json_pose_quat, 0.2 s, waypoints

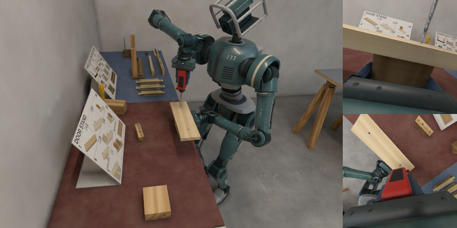R 323 -68 306, 1 0 -100, 51 -86 1, 42. L 352 -58 71, 87 -49 1, -49 -87 0, 100. Base. Camera 1023 692 822, -52 -63 -58, -78 62 3
{"right": {"position": [0.323, -0.068, 0.306], "rotation": [0.001, 0.965, 0.264, 0.008], "gripper": 0.042}, "left": {"position": [0.352, -0.058, 0.071], "rotation": [0.179, 0.682, -0.178, 0.687], "gripper": 0.100}, "base": [0.000, 0.000, 0.000]}

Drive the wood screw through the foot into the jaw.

{"right": {"position": [0.324, -0.069, 0.292], "rotation": [0.003, 0.965, 0.262, 0.000], "gripper": 0.034}, "left": {"position": [0.352, -0.058, 0.066], "rotation": [0.173, 0.682, -0.184, 0.687], "gripper": 0.090}}
